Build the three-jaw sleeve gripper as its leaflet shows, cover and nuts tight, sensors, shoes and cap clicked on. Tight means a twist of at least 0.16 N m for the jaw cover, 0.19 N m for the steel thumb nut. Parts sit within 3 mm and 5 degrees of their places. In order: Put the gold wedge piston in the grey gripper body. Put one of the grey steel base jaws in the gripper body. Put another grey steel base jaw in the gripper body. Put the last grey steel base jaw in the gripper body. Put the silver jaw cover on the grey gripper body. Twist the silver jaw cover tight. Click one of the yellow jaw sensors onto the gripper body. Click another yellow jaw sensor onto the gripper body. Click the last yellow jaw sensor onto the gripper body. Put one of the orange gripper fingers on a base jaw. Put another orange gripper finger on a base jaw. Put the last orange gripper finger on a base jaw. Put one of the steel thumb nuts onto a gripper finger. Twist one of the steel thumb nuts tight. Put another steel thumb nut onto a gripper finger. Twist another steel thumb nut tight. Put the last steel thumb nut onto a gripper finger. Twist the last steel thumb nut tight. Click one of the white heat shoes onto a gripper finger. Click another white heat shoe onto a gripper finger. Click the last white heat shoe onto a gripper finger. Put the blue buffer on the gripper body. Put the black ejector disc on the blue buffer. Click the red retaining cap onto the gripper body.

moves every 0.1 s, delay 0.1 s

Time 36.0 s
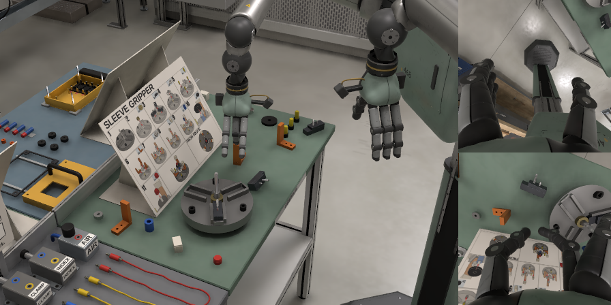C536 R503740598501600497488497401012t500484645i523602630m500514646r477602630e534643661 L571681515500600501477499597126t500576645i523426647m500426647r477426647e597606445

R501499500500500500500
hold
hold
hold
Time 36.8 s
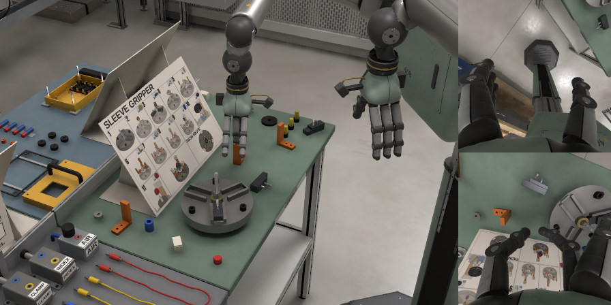C536 R503740598501600497488497401013t500483645i523602629m500514646r477602629e533643661 L571681516500600500477500597126t500576645i523426647m500426647r477426647e597606445

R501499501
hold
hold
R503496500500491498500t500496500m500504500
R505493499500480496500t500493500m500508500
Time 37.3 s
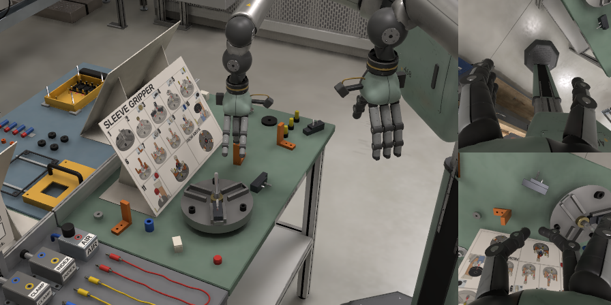C536 R503740598501600497488497401013t500483645i523602629m500514646r477602629e534643661 L571681516500600500477500597126t500576645i523426647m500426647r477426647e597606445

R507497498501471494500t500490500m500510500
R508503498502464492500t500489500m500512500
R508507497503461492500t500488500m500512500e488495473
R508509496504461493500t500488500m500512500e487494467
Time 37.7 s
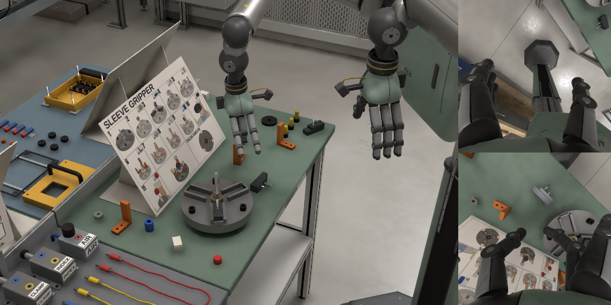C536 R506740598511599500529497404031t500475645i523602629m500524646r477602629e531642657 L571681516500600500477500597126t500576645i523426647m500426647r477426647e597606445

R509510496505460493500t500487500m500512500e487489460
R510511496506461494500t500487500m500512500e489487458
R509510496507462496500t500487500m500512500e491491459
R510511497508461497500t500487500m500512500
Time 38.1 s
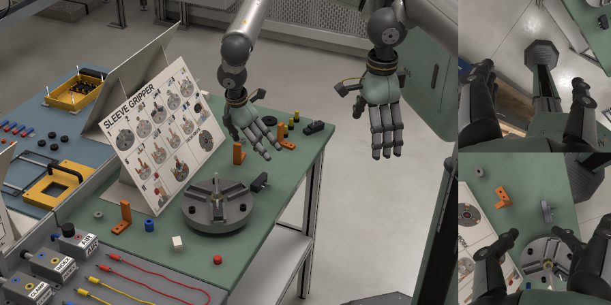C536 R509745596517597515577497437059t500461645i523602629m500538646r477602629e527637642 L571681516500600500476500597126t500576645i523426647m500426647r477426647e597606445

R510511497509462498500
R510512497509461499500
R511512497509461500500
R511512497509462501500e499499463
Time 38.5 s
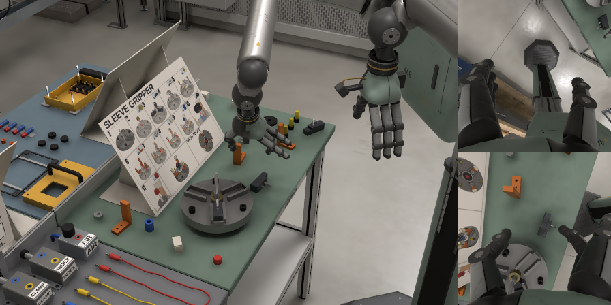C536 R513749596507594532599498483081t500450645i523602629m500549647r477602629e524636626 L571681516500600500477500597126t500576645i523426647m500426647r477426647e597606445

R511512497509461503500e500501464
R511513497508462504500e500505469
R512516498507462505500e501510469
R511518499506462506500
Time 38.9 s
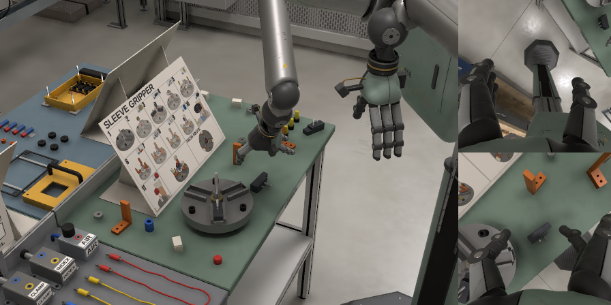C536 R517756594479588541588499548084t500449645i523602629m500550647r477602629e524637611 L571681516500600501477500597126t500576645i523426647m500426647r477426647e597606445

R509519500504470505500e500521479
R507518500503479504500e498524489
R504514501501489503500
R502510501500496501500
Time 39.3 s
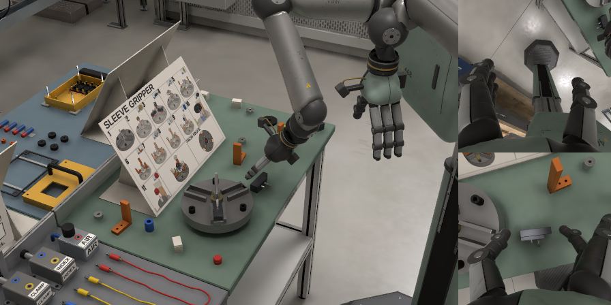C536 R520764594455583532558500582084t500449645i523602629m500550647r477602629e524645602 L571681516500600501477499597126t500576645i523426647m500426647r477426647e597606445

hold
hold
hold
hold
R501500501
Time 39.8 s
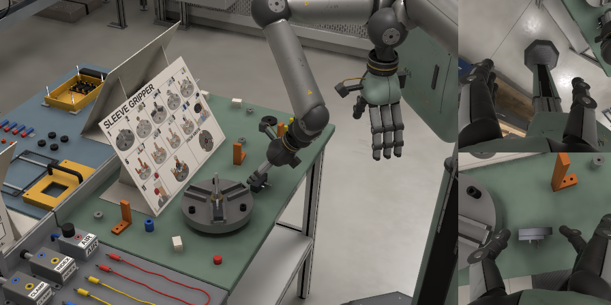C536 R521767594453583530555500584084t500449645i523602629m500550647r477602629e523648601 L571681516500600501477499597126t500576645i523426647m500426647r477426647e597606445

hold
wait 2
R501506500501501500500
R501512500502502500500
R501516500
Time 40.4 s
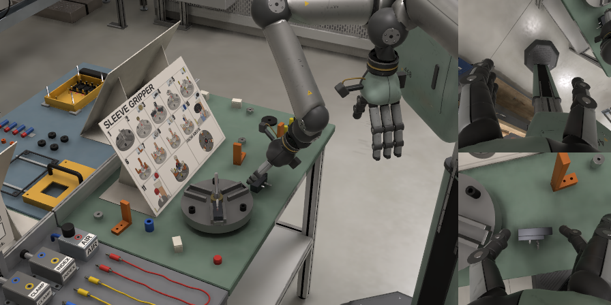C536 R521768594454583531555500583084t500449645i523602629m500550647r477602629e523649600 L571681516500600501477499597126t500576645i523426647m500426647r477426647e597606445

R500515500
R501512501
R501508501t500503500m500498500
R501504501499500501500t500506500m500495500
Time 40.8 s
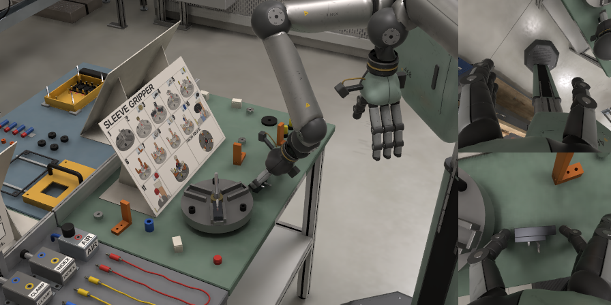C536 R520774594454583533556498583084t500449645i523602629m500550647r477602629e524655598 L571681516500600501477499597126t500576645i523426647m500426647r477426647e597606445

R501501501499501501500t500506500m500491500
Rt500508500m500495500
R501500500500499500500t500507500m500495500
Rt500497500m500497500
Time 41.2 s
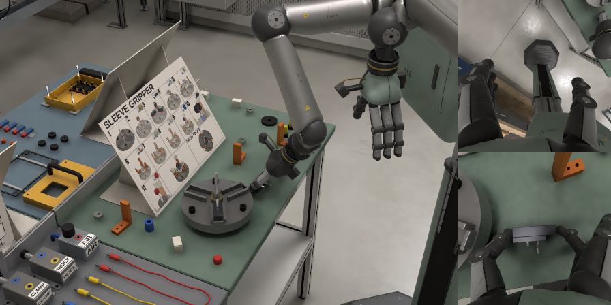C536 R521776594454582533557499582073t500453645i523602629m500544646r477602629e524656598 L571681516500600501477499597126t500576645i523426647m500426647r477426647e597606445

R501499501t500505500i500498502m500484499r500498501
Rt500514499i500495504m500472495r500495504
Rt500520497i500492506m500466492r500494505
Rt500521497i500493505m500469492r500494505
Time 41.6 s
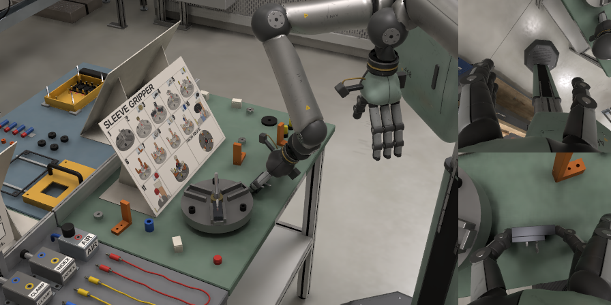C536 R521776594454582532556499583067t500455645i523600631m500539647r477600631e524656598 L571681516500600501477499597126t500576645i523426647m500426647r477426647e597606445

R500497500500500499500t500525496i500494505m500466491r500494505
R500495501498500496500t500524496i500493504r500493505
R501493502494501491500t500522496i500493504m500468491r500493505e493488542
R501494503491501486500t500521497i500493504m500468492r500494504e493493571
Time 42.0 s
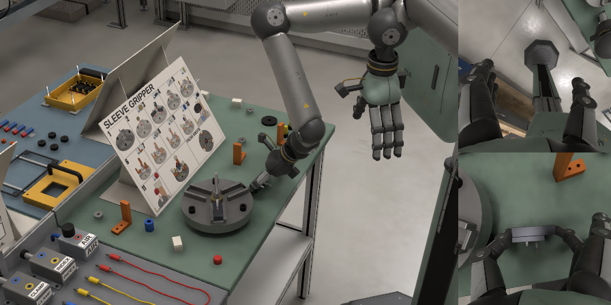C536 R520775594456584531556499583066t500456645i523592638m500539647r477593637e523655601 L571681516500600501477499597126t500576645i523426647m500426647r477426647e597606445

R500495504488500481500t500520497i500493504m500469493r500494503e499495586
R500497503485500478500t500519497i500493504m500471493r500496502e507502587
R500497502483501476500i500493504r500496502e516513586
R500498502481501473500i500495502r500495503e523523577 Le498501500
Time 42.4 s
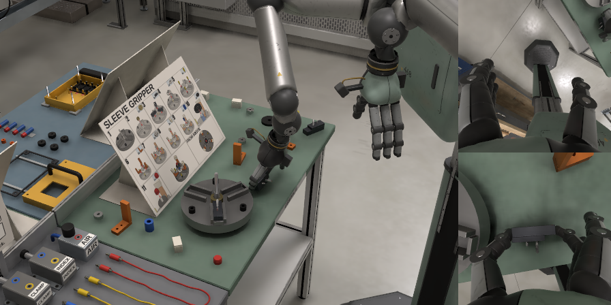C536 R521774594480597516556498583066t500456645i523583643m500539647r477585642e523653634 L571681516500600501477499597126t500576645i523426647m500426647r477426647e597606445

R499500502480500471500
R499501502479500471500
R498501500480501473500
R499502500482501475500
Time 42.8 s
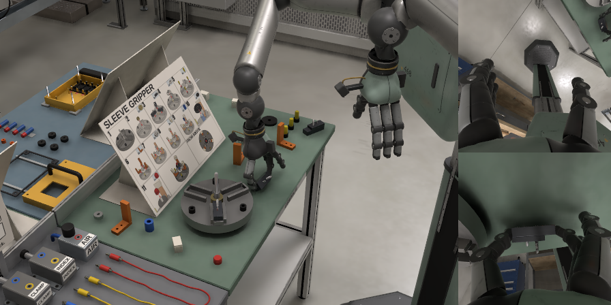C536 R521774594521597488556498583066t500456645i523578645m500539647r477581644e530660658 L571681516500600500476500597126t500576645i523426647m500426647r477426647e597606445

R500503500486500480500
R501504500490500486500t500520497m500470492r500501499
R501504500494500492500t500523496m500466490
R503505500m500465490r500500499
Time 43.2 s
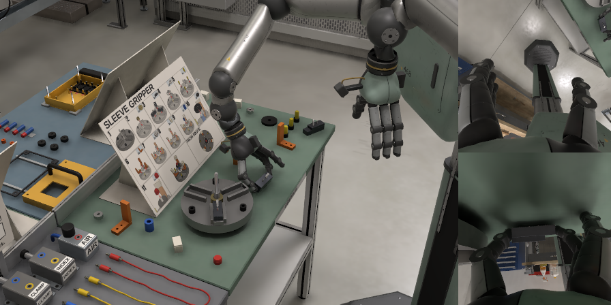C536 R520774594547583470556499583066t500456645i523579644m500539647r477580645e530666656 L571681516500600500476500597126t500576645i523426647m500426647r477426647e597606445

R504505501i500497502r500498501
Rt500524496r500497501
R504504502498501500500
Rm500466491
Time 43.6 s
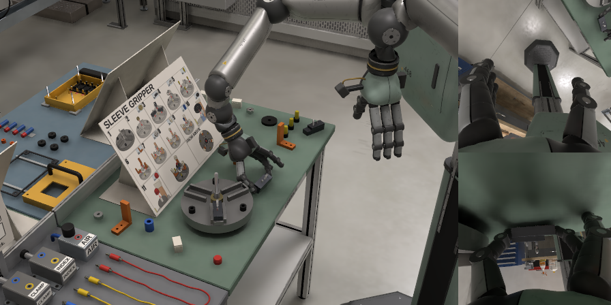C536 R520775593551580468556497583066t500455645i523581643m500539646r477579645e529667653 L571681516500600501477499597126t500576645i523426647m500426647r477426647e597606445

Rt500522497m500468492
Rt500520497m500470493
R504503501t500519497m500471493
R503501501m500472493
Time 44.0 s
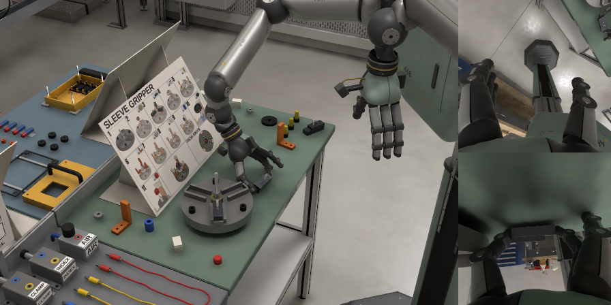C536 R520775593552579468556497583066t500456645i523581644m500539647r477577645e529667653 L571681516500600501476500597126t500576645i523426647m500426647r477426647e597606445

Rt500509499i500499501m500487498
Rt500499500i500501500m500500501
Ri500500499m500501500
Rt500499500
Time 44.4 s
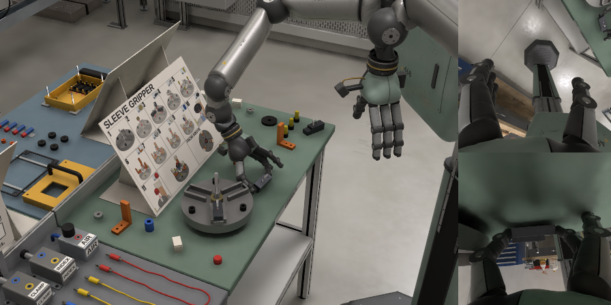C536 R520775593552579467556497583069t500454645i523581644m500541647r477577645e529667653 L571681516500600500477500597126t500576645i523426647m500426647r477426647e597606445

Rt500499500i500499500m500500499
R503502501499500501500t500498500m500501500
R503499501t500494501i500503499m500506500r500505498
R503496501500500502500t500491500i500512494m500510500r500515492
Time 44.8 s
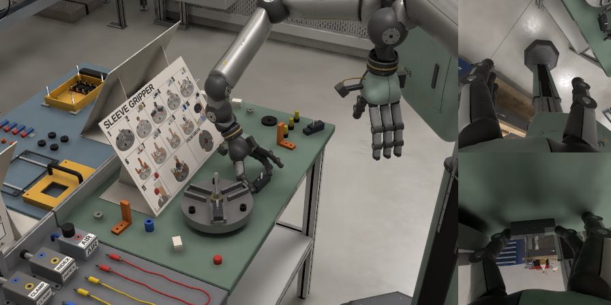C536 R520775593551579467556498583072t500452645i523581643m500542647r477578645e529667654 L571681516500600500477500597126t500576645i523426647m500426647r477426647e597606445

R503490500503500507500i500514492m500508500r500517491
R503484500508500514500t500496500i500514490m500504500r500515490
R504480499512500519500t500499500i500510492r500511492
R504479499515500521500t500501500i500508494r500508493
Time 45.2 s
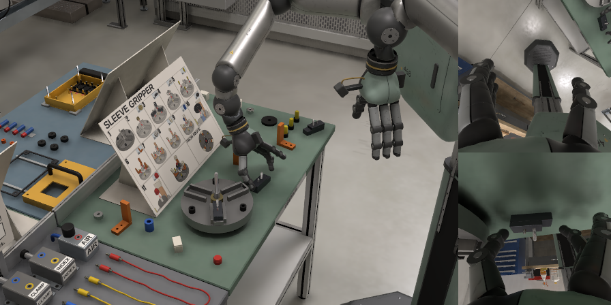C536 R520770594539588474556499583088t500445645i523596634m500550647r477595635e531663659 L571681516500600500477500597126t500576645i523426647m500426647r477426647e597606445

R504480498516500522500t500503500
R504483498515500521500r500502498
R503487498512500517500r500502498
R502491499508499511500
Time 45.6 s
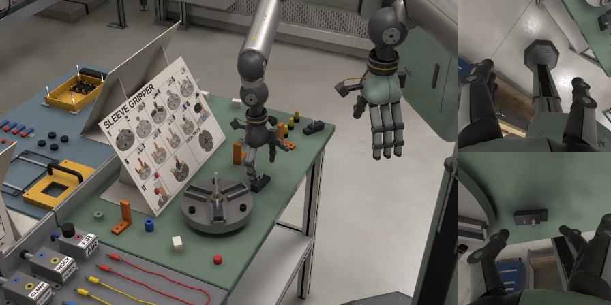C536 R521763594509599495556499583086t500447645i523602629m500550647r477599633e531655660 L571681516500600500476500597126t500576645i523426647m500426647r477426647e597606445

R501495500504499506500
hold
Rr500503498
hold
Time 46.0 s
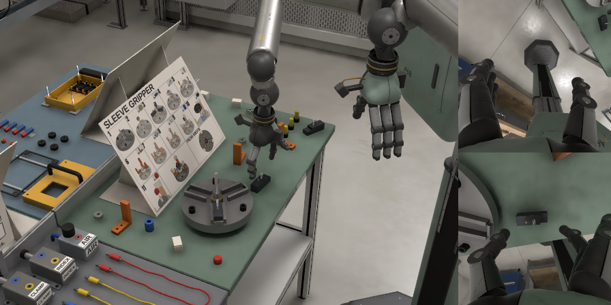C536 R521761594501600500556499583085t500447645i523602630m500550647r477598633e530653656 L571681516500600500477500597126t500576645i523426647m500426647r477426647e596606445

Rr500504496
hold
hold
hold
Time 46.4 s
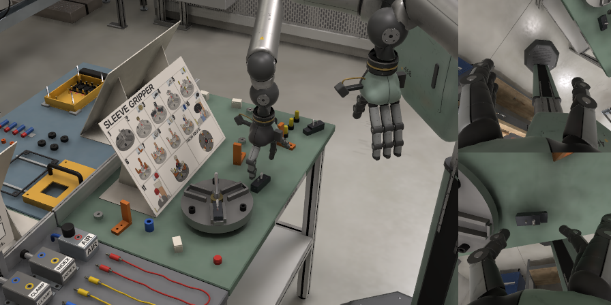C536 R521761594501600500556499583085t500447645i523602630m500550647r477602630e530653656 L571681516500600500477500597126t500576645i523426647m500426647r477426647e596606445

R501494500500510500500t500502500m500498500
R501488500500521500500t500506500m500494500
R500489499500530500500t500509500m500491500
R500492498500537500500t500511500m500489500
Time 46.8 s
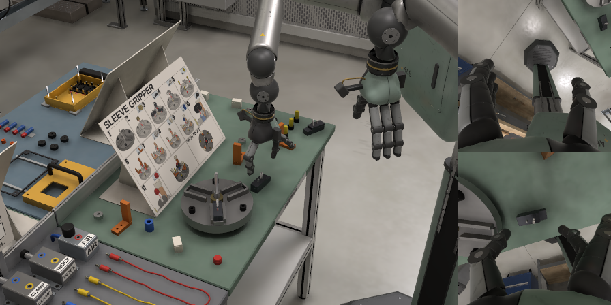C536 R521758594502600500572499569079t500450645i523602630m500547647r477602629e530652657 L571681516500600500477500597126t500576645i523426647m500426647r477426647e597606445

R500496498500541500500m500489500
R500498498500542501500t500506500m500489500e500502500
R500501499500541501500t500505500m500488500 Le500501501
R500502499500541500500t500507500m500495500
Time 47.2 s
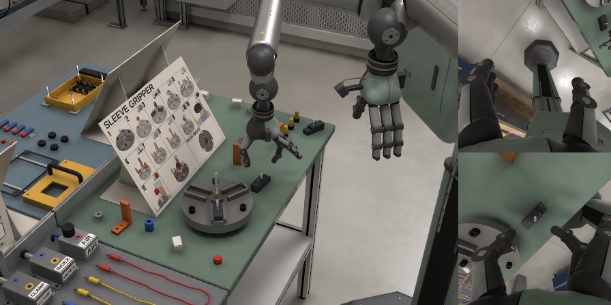C536 R520757593501600499599499515057t500459646i523602630m500534647r477602629e531654658 L571681516500600500477500597126t500576645i523426647m500426647r477426647e597606445

R500504499500541500500t500509500m500495500
R501508500501539500500t500511500m500497500
R500510499500532500500t500505499m500490498r500499501
R500512499500523500500m500498500r500501500
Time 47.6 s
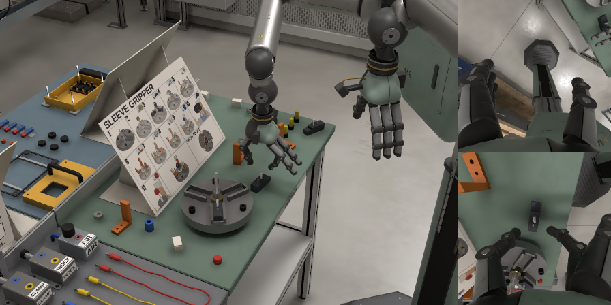C536 R520760593502600500590498457042t500468646i523602630m500528647r477602629e530657658 L571681516500600500477500597126t500576645i523426647m500426647r477426647e597606445

R501511500500512501500t500503499
R501508499500504501500t500503500
hold
R501500500
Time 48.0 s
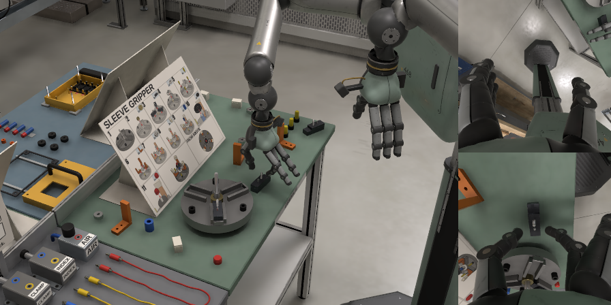C536 R520764592501600500582499443037t500471645i523602630m500526647r477603629e530660657 L571681516500600500477500597126t500576645i523426647m500426647r477426647e597606445

hold
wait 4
R501507501499500499500
R500514501498499498500
R500517501499500498500
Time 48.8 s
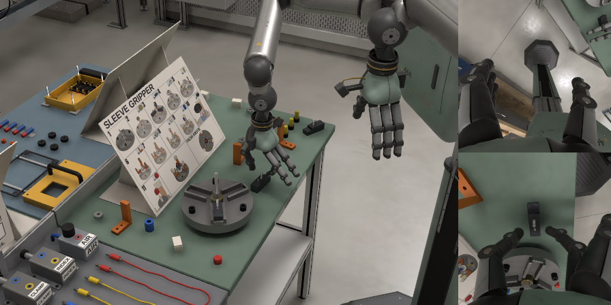C536 R520765593502600499582498443036t500472645i523602630m500526647r477603629e530661657 L571681516500600500477500597126t500576645i523426647m500426647r477426647e597606445

R501516501500500499500
R501512500
R501507500t500502500m500498500
R501503500t500505500m500494500
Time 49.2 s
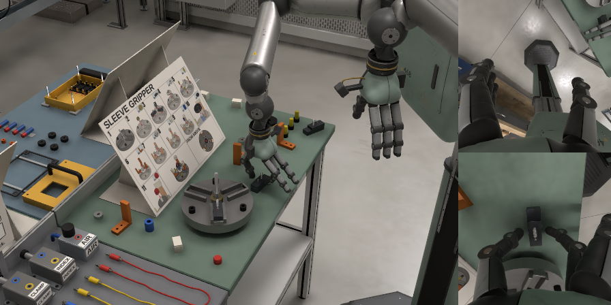C536 R519772593504600498582496444036t500472645i523602630m500526647r477603629e530665657 L571681516500600500477500597126t500576645i523426647m500426647r477426647e597606445

R502501500500501500500t500509500m500491500
Rm500495500
R501500500m500494500
R501500500500499501500m500499500
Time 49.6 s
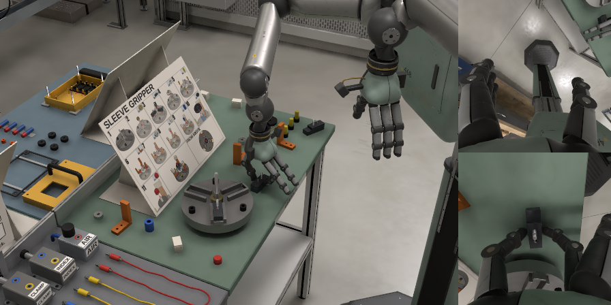C536 R520773593504600498582496443023t500478645i523602630m500519647r477603629e530666656 L571681516500600500477500597126t500576645i523426647m500426647r477426647e597606445

Rt500509497i500499501m500484494r500497503
Rt500518492i500496504m500471486r500494505
Rt500523489i500494505m500464480r500494505
R500498500i500493506m500466481r500494505
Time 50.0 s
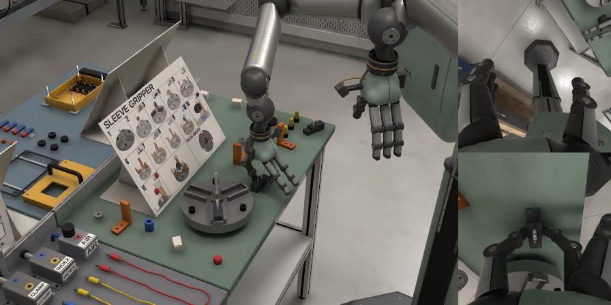C536 R520774593503600498582496444018t500481645i523601631m500517646r477601631e530666656 L571681516500600500477500597126t500576645i523426647m500426647r477426647e597606445

R500495500i500494505r500494505
R500488499500501500500t500522490i500494505r500494505
R496474497500505500500i500494504m500466481r500493505e499485501
R491460494500510500500e498478499
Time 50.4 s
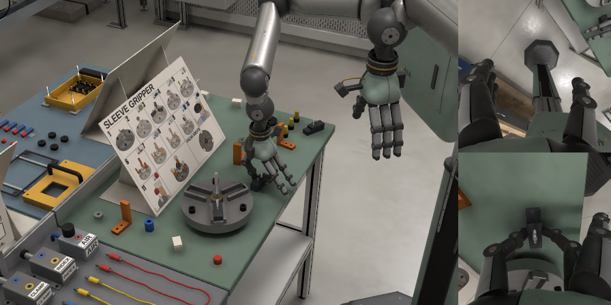C536 R519772593504600498582496443017t500482644i523594637m500517646r477594637e530665657 L571681516500600500477500597126t500576645i523426647m500426647r477426647e597606445

R487453491500513500500i500497502e497477497
R485455490500515500500i500495503r500498501e497477495
R479458487500521500500e495471487
R472461484500528500500i500497502r500497501e493465478
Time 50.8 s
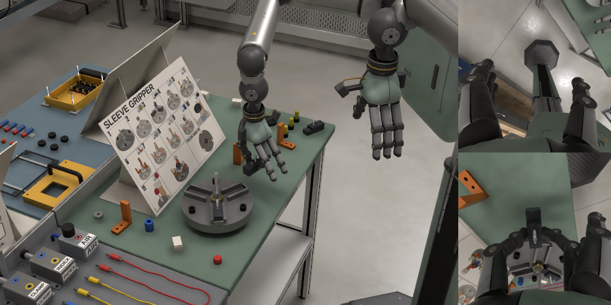C536 R514754590503600497570496429017t500482644i523588640m500517646r477589640e530655656 L571681516500600500477500597126t500576645i523426647m500426647r477426647e597606445

R468464482501532500500i500497501r500496502e493464473
R466466481501533500500i500498501r500495502e493473470
R465471480501534500500r500495503e493482470
R464476480500535500500i500497501r500495502e494484468
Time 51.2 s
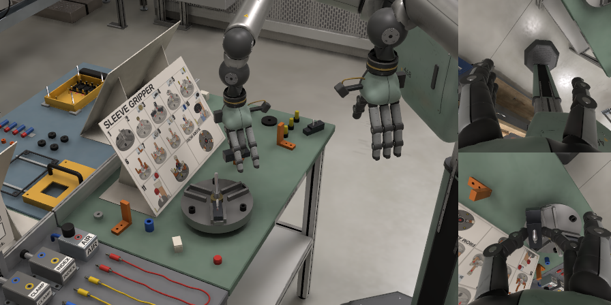C536 R500739582503600498532497405017t500482644i523583643m500517646r477584642e527641646 L571681516500600500477500597126t500576645i523426647m500426647r477426647e597606445

R462485480500537501500i500498501r500495502e493492463
R462493479500537501500e492503461
R469510483501531501500i500497501
R477525487501524501500
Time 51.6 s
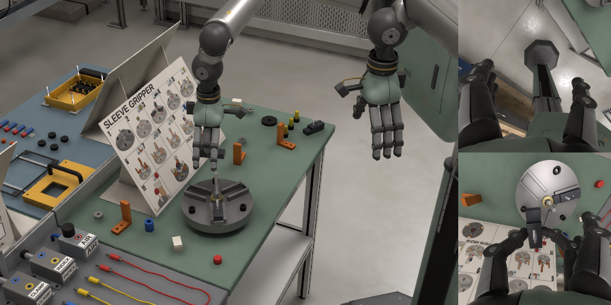C536 R483733573502600497478498403017t500482644i523582644m500517646r477578645e524638631 L571681516500600500477500597126t500576645i523426647m500426647r477426647e597606445

R488538494500513501500
R497541499
R502536502500500501500
R502526502
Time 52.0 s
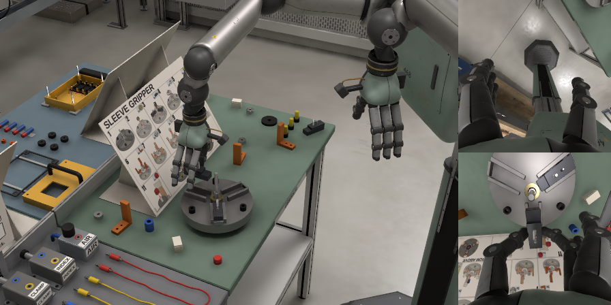C536 R476748569502600498456499410017t500482644i523578645m500517646r477578645e522649622 L571681516500600501477499597126t500576645i523426647m500426647r477426647e597606445

R502517501
R502509500
R502503500
hold
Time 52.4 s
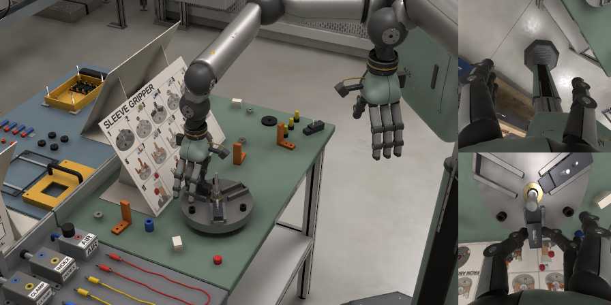C536 R477757569501600498456498410017t500482644i523578645m500517646r477578645e521654621 L571681516500600500477500597126t500576645i523426647m500426647r477426647e597606445

hold
hold
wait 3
R501500500500499501500
R502502499499498502500
